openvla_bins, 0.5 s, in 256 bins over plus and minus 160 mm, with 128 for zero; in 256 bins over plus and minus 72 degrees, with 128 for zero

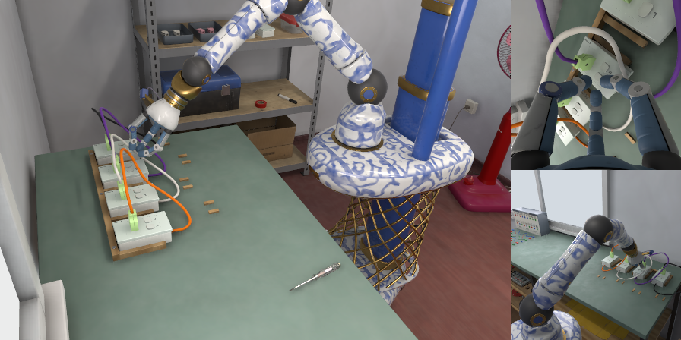R -304 -57 1152, -63 76 18, 67 40 63, 14, tips 0 -15 147, 13 8 147, -13 8 147. Base. Camera 686, 5 -84 -54

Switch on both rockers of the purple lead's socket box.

115 142 132 128 128 128 25 128 128 128 128 128 128 128 128 128 128 128 128
